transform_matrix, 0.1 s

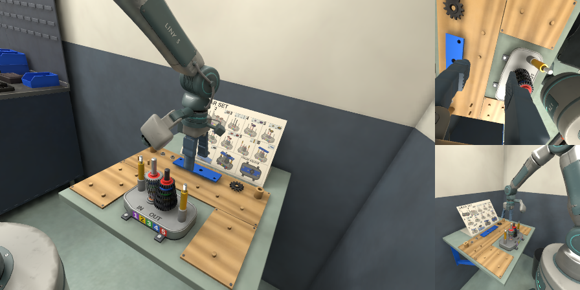R 400 -316 165, -2 0 -100, -93 37 2, 68. Base. Camera -104 -390 503, 89 0 -45, 8 -98 16
matrix: -0.365 -0.931 -0.016 0.400 -0.931 0.365 0.003 -0.316 0.003 0.015 -1.000 0.165; gripper: 0.068
base: 0.000 0.000 0.000

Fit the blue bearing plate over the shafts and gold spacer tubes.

matrix: -0.366 -0.931 -0.002 0.449 -0.931 0.366 0.000 -0.314 0.001 0.002 -1.000 0.138
